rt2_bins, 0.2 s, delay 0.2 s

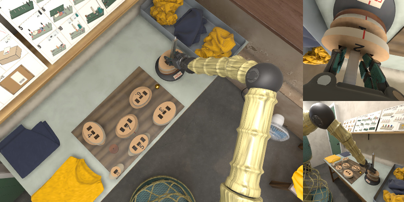R 893 -457 137, 67 13 -73, -19 98 0, 47. Base. Camera 375 -90 1452, 24 -11 -97, -43 -90 -1

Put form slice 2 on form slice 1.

0 128 127 122 128 128 128 170 128 128 128
